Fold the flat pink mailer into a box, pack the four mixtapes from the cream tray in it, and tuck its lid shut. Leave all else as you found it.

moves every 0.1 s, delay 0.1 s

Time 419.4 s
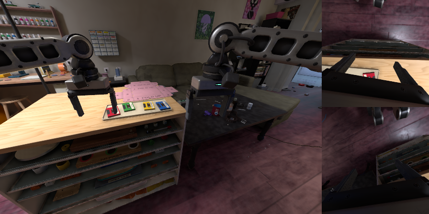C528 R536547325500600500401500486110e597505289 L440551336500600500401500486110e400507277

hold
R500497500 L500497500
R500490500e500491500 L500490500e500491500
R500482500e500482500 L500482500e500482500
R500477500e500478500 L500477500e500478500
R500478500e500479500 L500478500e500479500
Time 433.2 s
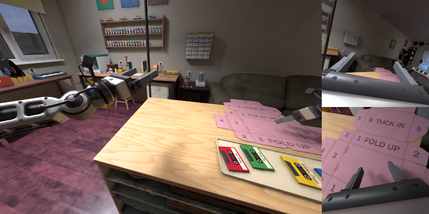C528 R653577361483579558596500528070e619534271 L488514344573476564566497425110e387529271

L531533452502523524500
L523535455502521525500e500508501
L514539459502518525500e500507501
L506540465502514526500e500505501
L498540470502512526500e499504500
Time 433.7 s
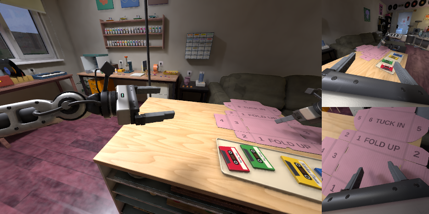C528 R653577361483579558596500528070e619534271 L503532319595513528525523406110e386532271

L491540477502509525500e501504501
L486537482503507525500e500504501
Re500500500 L482534487503505525500e501504501
Re500499500 L479531491503503524500e501504501
L476528495503501522500e500504500
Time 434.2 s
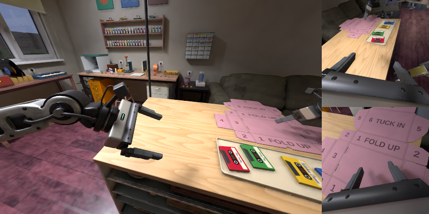C528 R653577361483579558596500528070e619534271 L497552307582555516497533406110e386534271

L475524498504499521500e500503500
L474520500504498520500e500503500
L474515502504497518500e502503501
L475513503503497516500e500502500
L476510504503496515500e501501501
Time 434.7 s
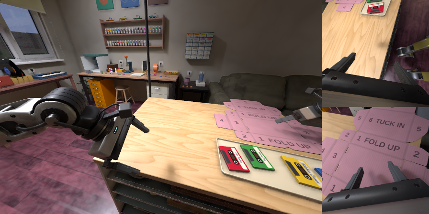C528 R653577361483579558596500528070e619534272 L484565306556580523485536408110e386537271

L478507504503496513500e502500501
L480505504503496512500e500502501
L482504504503496510500e501503501
L484503503503496508500e501503500
L487501503502497507500
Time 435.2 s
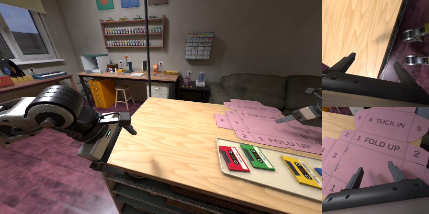C528 R653577361483579558596500528070e619534271 L472568309534589531483538409110e387537271

L490501502501498506500
L493501502501498504500
L495500501501499502500
hold
hold
